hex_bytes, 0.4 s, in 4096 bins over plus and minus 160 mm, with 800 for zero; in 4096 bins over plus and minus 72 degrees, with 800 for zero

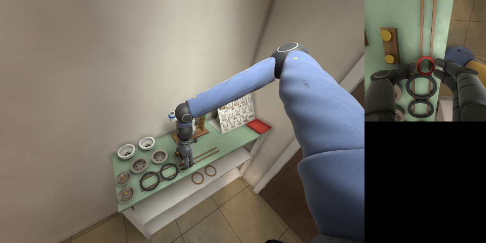R 10 660 441, 0 100 0, 47 0 -88, 42, tips 0 -33 176, 15 32 178, -15 32 178. Base. Head -8 38. Camera 719, 0 62 78, 100 0 0

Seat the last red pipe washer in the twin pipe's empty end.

87A6502E88097FB800BAB800800800800800800800800800800800800800800
